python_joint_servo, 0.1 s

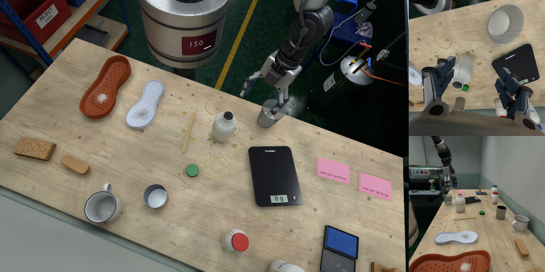R joints -12 37 106 -18 36 94, 506 50 1095, 6 -17 -98, 93 38 0, 94. Torso joints 245. Camera 746 -308 1650, -32 24 -92, 41 91 9
arm.servo_j([-0.201, 0.651, 1.851, -0.309, 0.632, 1.633])
arm.gripper.move(0.094)
torso.move(0.245)

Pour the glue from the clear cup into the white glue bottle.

arm.servo_j([-0.252, 0.730, 1.761, -0.124, 0.646, 1.675])
arm.gripper.move(0.109)
